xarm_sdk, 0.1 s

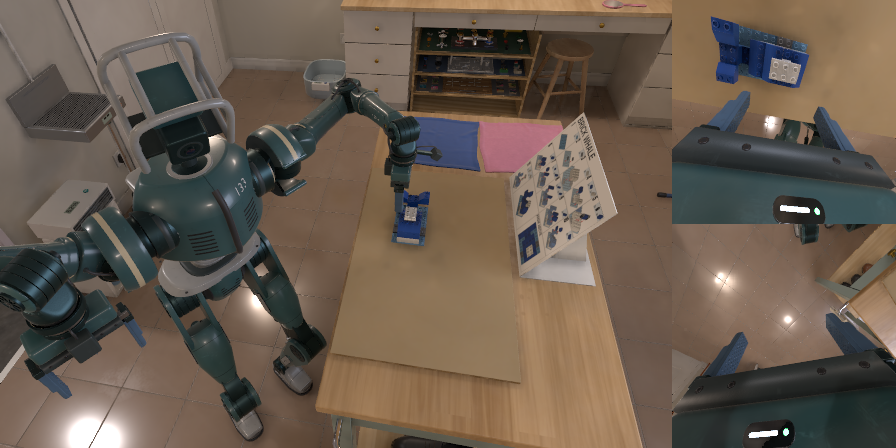R 339 -340 378, 0 0 -100, 0 100 0, 110. L 265 447 167, 1 0 -100, 57 -82 0, 90. Base. Camera 854 -283 1008, -54 45 -71, 68 73 -5
right.set_servo_cartesian([339.0, -340.3, 377.9, -180.0, 0.0, 180.0])
right.set_gripper_position(850)
left.set_servo_cartesian([264.9, 447.2, 167.1, 179.9, -0.6, 34.9])
left.set_gripper_position(693)
base.move(0.0, 0.0, 0.0)

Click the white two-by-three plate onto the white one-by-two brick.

right.set_servo_cartesian([339.4, -340.1, 377.8, -180.0, 0.0, 180.0])
left.set_servo_cartesian([261.9, 443.4, 188.2, 179.9, -0.3, 34.9])
left.set_gripper_position(850)
